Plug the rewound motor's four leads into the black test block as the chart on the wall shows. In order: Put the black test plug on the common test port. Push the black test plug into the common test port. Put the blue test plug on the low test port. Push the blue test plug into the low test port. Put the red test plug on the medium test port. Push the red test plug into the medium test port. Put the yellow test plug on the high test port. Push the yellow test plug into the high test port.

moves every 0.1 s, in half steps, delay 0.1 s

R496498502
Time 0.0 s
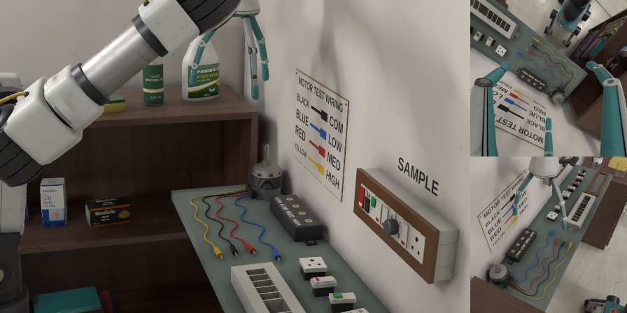C519 R504582611500600500464500593175t500404700i583548700m417548700e488525523

R496504499499506499500t500506500i495497500m505497500
R497514495496514499500t500512500i490494500m510494500
R498528487493528499500t500512500i490494500m510494500
R498544482489540498500t500511500i491495500m509495500
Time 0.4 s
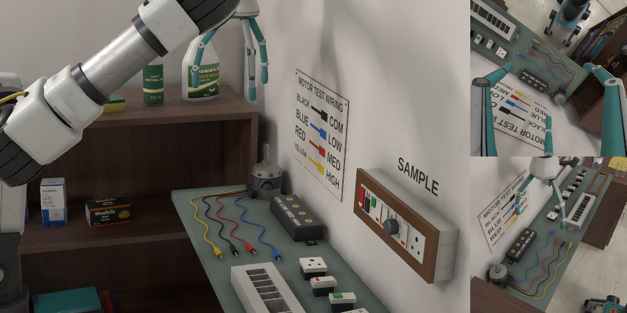C519 R504583611500600499468501595161t500413700i575543700m425543700e488525523

R497556476487548496500t500511500i490495500m510495500
R497568470486552495500t500511500i490495500m510495500e498498496
R497572468486554495500t500511500i491495500m509495500e498498496
R497574465487554494500t500511500i491494500m509494500e498498496
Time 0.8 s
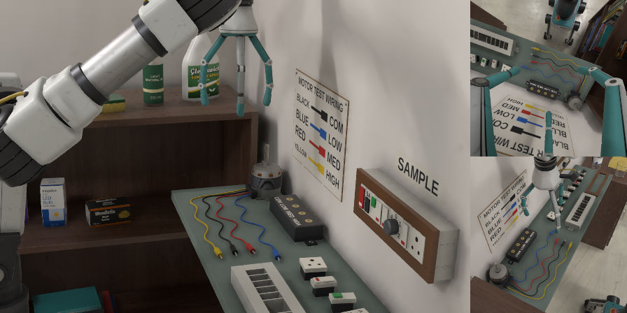C519 R504595605501599490500510599130t500429700i562536700m438536700e488525522

R497574465485554492500t500511500i491494500m509494500e501500499
R497574465487552491500t500511500i490494500m510494500e501502501
R497574465485552489500t500511500i490494500m510494500e502502504
R497574465485552489500t500511500i490494500m510494500e500502508
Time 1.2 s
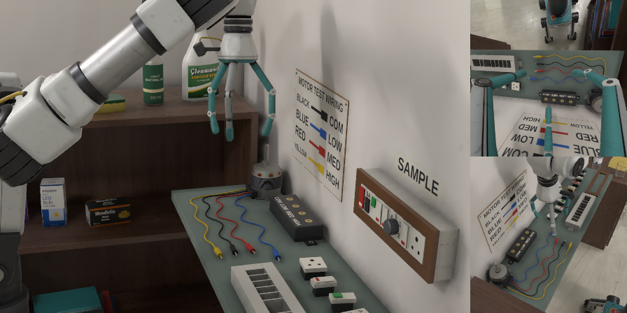C519 R504606599501598483527516595106t500442700i552530700m448530700e488525522

R497574465485552487500t500511500i490494500m510494500
R498574463486552485500t500512500i490494500m510494500
R497574465486552485500t500512500i490494500m510494500
R498574463486552485500t500512500i489494500m511494500
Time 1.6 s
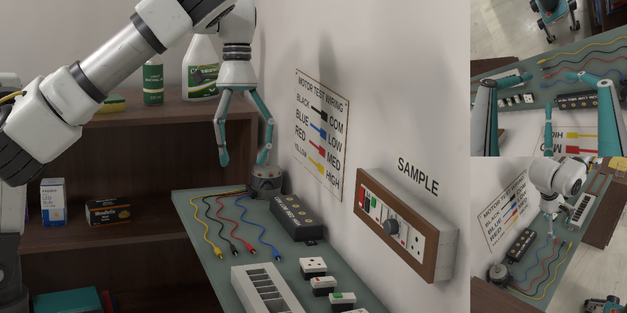C519 R504621591502596473560521578073t500458700i538522700m462521700e487525524

R497574465486552482500t500512500i489494500m511494500e500504527
R498574466486550482500t500513500i489494500m511494500e499504531
R497574468486550480500t500513500i489494500m511494500
R497576470486550480500t500511500i489494500m511494500
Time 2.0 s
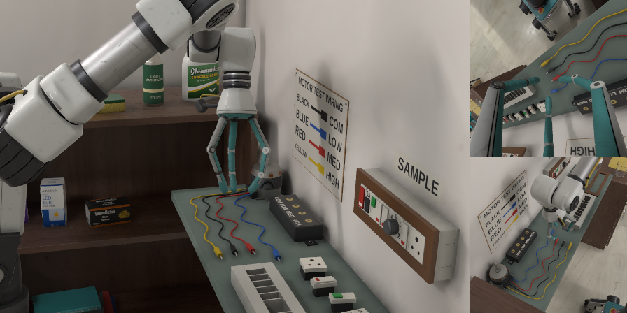C519 R504634585502593464582519554041t500475700i524514700m476514700e487525529

R496572475487548478500t500506500i495497500m505497500
R498564482489542479500t500503500i495497500m505497500
R497548489491534484500t500505498i494497498m506497498e513526528
R497534495494526486500t500511496i487492495m513492495e518530516
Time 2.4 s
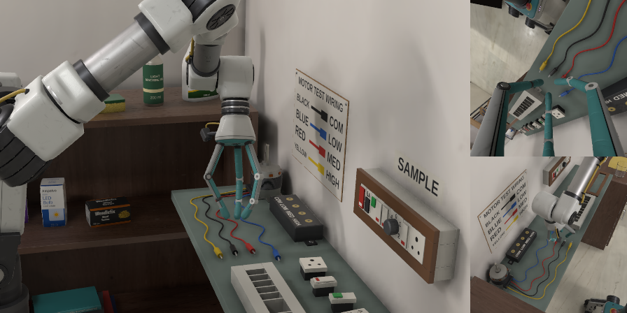C519 R504645580502590457595512530024t500482699i516509700m484509700e488528536

R499520499497518492500t500499500i499500500m501500500e519528506
Ri504502502m496502502
hold
hold
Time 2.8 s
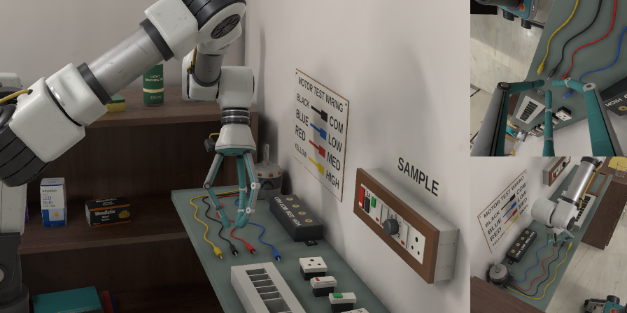C519 R504648580502590456597509522023t500482699i515509700m485509700e490531537

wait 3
R494496500
hold
hold
R496496502
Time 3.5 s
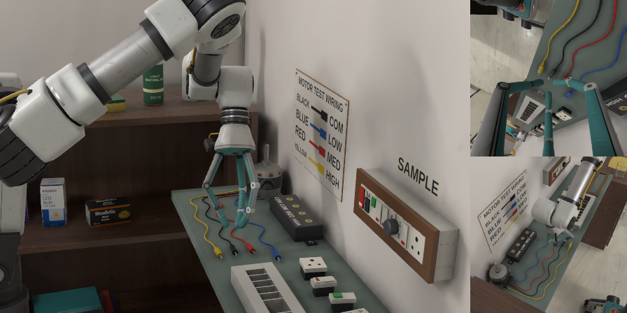C519 R504648580502590456597509522024t500481699i516509700m484509700e490531537

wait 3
R499504501499500499500
R499510501
R500522500
R500530500
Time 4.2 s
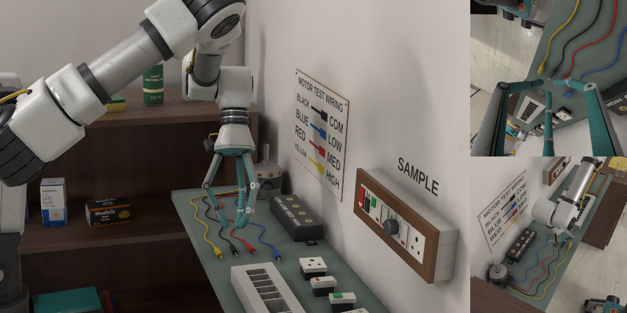C519 R504649580502589455597508522024t500481699i516509700m484509700e490532538

R500536500
R499542501500500500500e523538504
R499544501e531548496
R500544500500502500500e530548497
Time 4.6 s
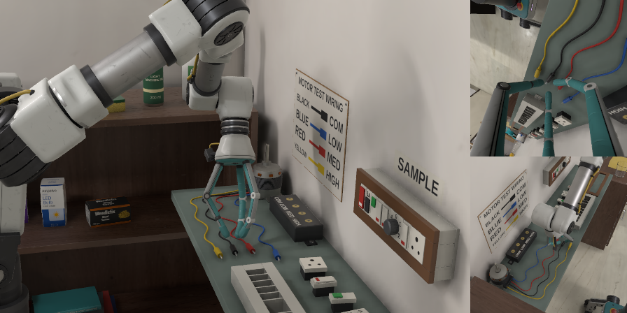C519 R504654580502589455597509522024t500481699i516509700m484509700e492535539

R499538499e523540502
R497532500e515530508
R494524500e509520508
R496520499i507502503
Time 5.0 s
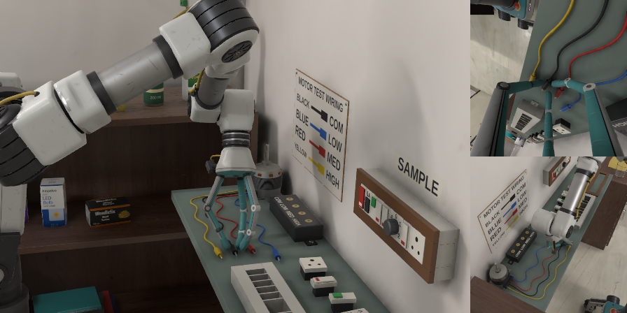C519 R504661580502589455597508521019t500481699i508507696m484509700e496542539

R497516497i512504505
Ri514505506
Rt500500501i516506507
Ri519506507
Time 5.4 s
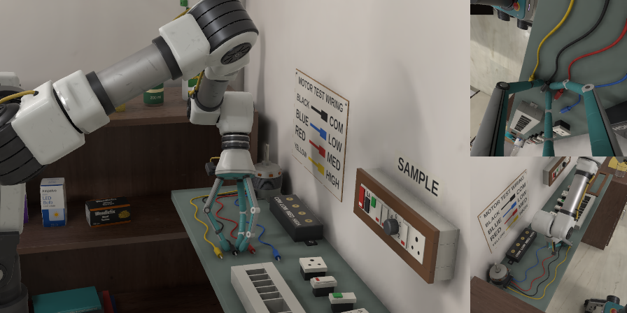C519 R504662580502589455597508522017t500481699i506506695m484509700e496542539

Ri521507508
Ri523508508
Rt500505500i507501505m505497500
Ri505500504
Ri504500504m505497500
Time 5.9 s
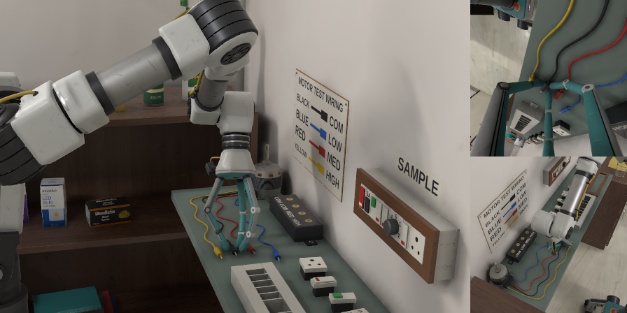C519 R504662580502589455597509522017t500481699i506506696m485509700e496542539

Rt500505500i503499503m505497500
Rt500500501i503499503m505497500
Rt500499500i502499503m505497500
Ri502498503m505497500
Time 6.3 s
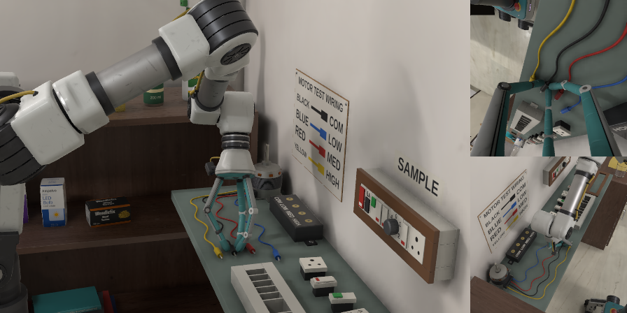C519 R504662580501589455597509522008t500482700i503504697m492505700e496542539

Ri501499502m506497499
Rt500499500i501499502
Ri500499502
R496514496
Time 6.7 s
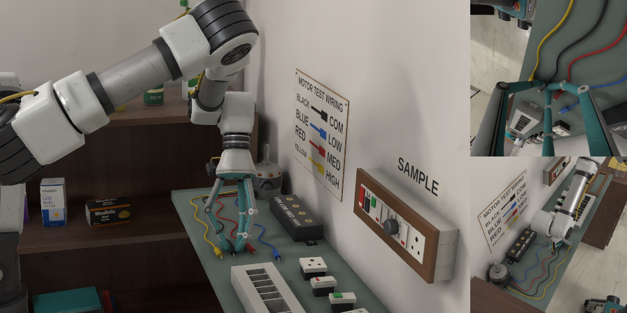C519 R504662580502589455597509522007t500481699i502502697m492503700e496542539

Rt500502500i501499501m507498498
Rt500509497i493494496m516493493
Rt500516495i484489492m525488488
R496508496t500518494i481488490m527486486
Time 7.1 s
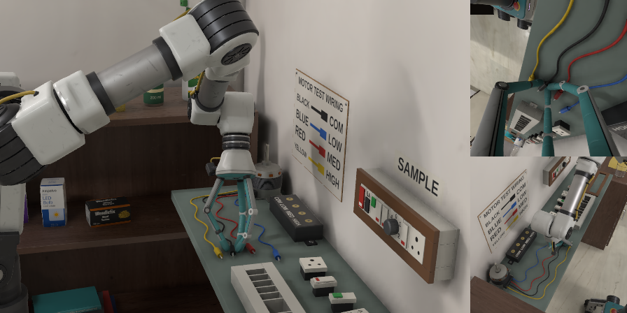C519 R504662580502589455597509522005t500481698i501502697m493501699e496542539

R497496500i482488491
R500478503507502498500
R505454507520508496500
R512434516535514491500t500514496i485490493m522490490
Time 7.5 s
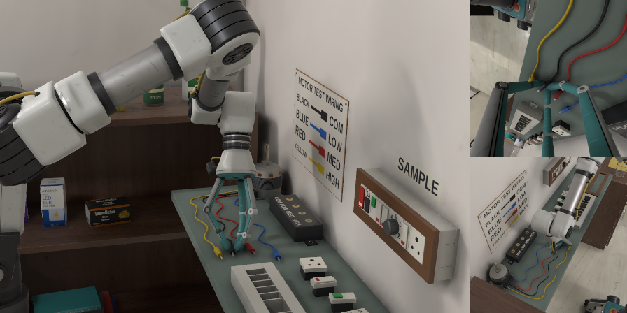C519 R505660581502591458598507520004t500482698i501502697m494501699e496540536

R520426523548518489500t500511497i489492495m519492492
R529428534553520489500e488462387
R532434542558522490500e487472389
R537442549559524488500e490486397
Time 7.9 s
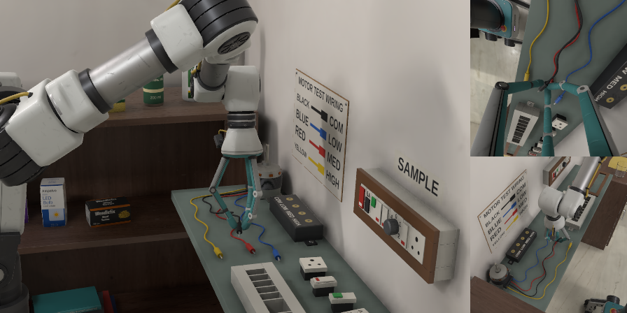C519 R510648588505599486599497510005t500482698i502502697m494501700e494532518

R538450553559524488500e493498403
R540458555559522488500e497510411
R540464557559522488500e508534410
R541470559559522488500e518556411
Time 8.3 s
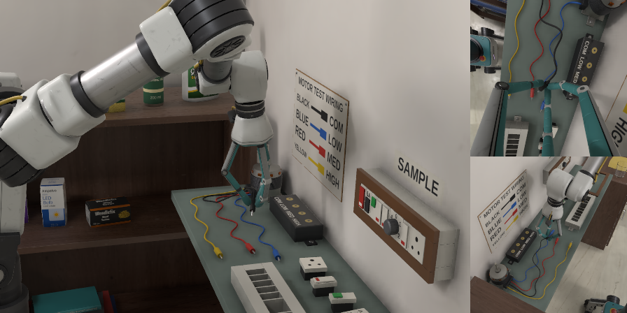C519 R517641599512597519599489493005t500482698i502502697m494501700e493533502

R542474561560522487500t500512497i487491494m520491491e527580416
R542480561560522487500t500514496i484490492m522489489e531600423
R542486564560522487500t500516495i482489491m524488488e532608435
R542490567560522487500t500517494i481488490m525488487e534624447
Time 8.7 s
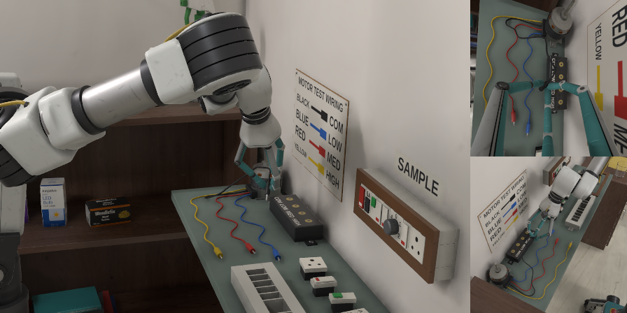C519 R525637610521586545597487478004t500482698i502502697m494501699e496543492

R541498569560522487500
R536506565560522487500
R531514555560522487500t500516495
R522518541553520489500
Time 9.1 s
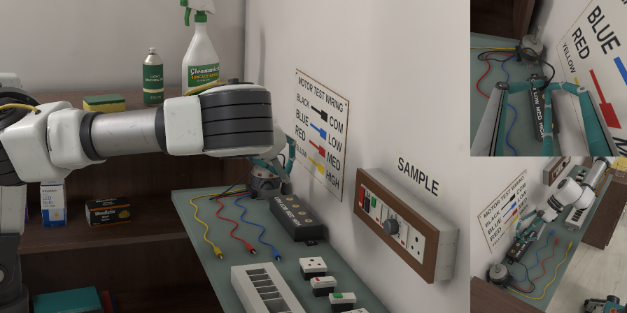C519 R533635624536562570591492460004t500483698i501502697m494501699e503572484

R514516526543516491500e496668478
R507510517529512491500e491624484
R505506507e491576489
hold
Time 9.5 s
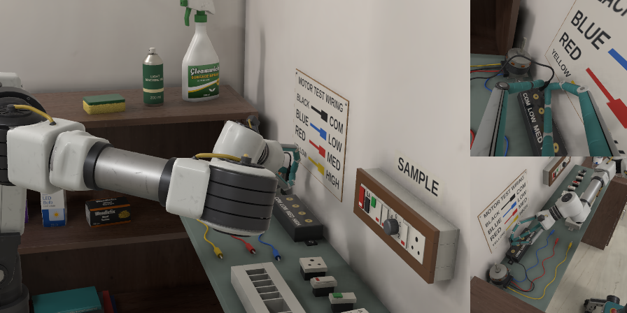C519 R536637628544546577588497452004t500483698i501502697m494501699e503595482

hold
hold
Rt500513496i485490492m522489489
Rt500510497i488492494m518491491
hold
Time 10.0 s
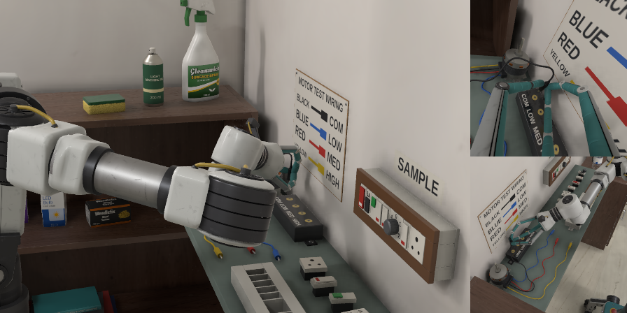C519 R536637628545545578587497451004t500483698i501502697m494501699e503596482

R497498503
R496498504
hold
R497498503
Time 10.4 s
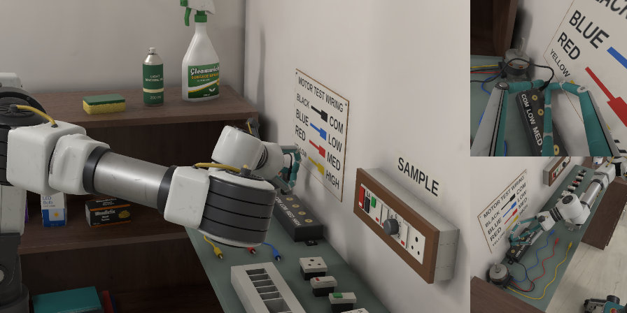C519 R536637628545545578587497451005t500482698i502502697m494501699e503596482

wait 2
R497500500
R497504500497500497500
R497508500497500495500
R497510500495500493500e497516497
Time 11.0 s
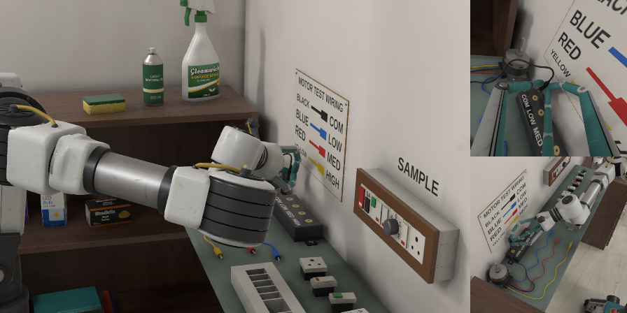C519 R536638628545545577587496451005t500482698i502502697m494501699e503596482

R497512500495500493500e497520497
R499512499e496520496
R497512500e496520496
R497514500e496518496
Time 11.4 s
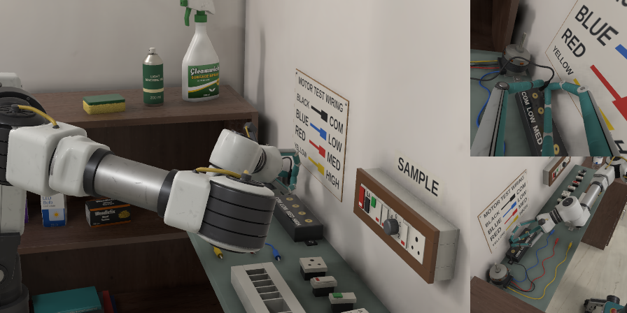C519 R536640628546545576587492452005t500482698i502502697m494501699e503600483

R497512500e496520496
R497514500e494520495
R499512501e494520495
R499512501e494520495
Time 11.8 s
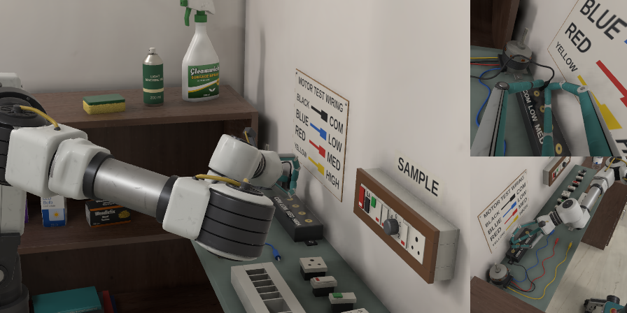C519 R536642628546545576587492452005t500482698i502502697m494501699e502602482

R497512503e496520496
R497510503e494522497
R499506504e494522497
R499504504e494522497
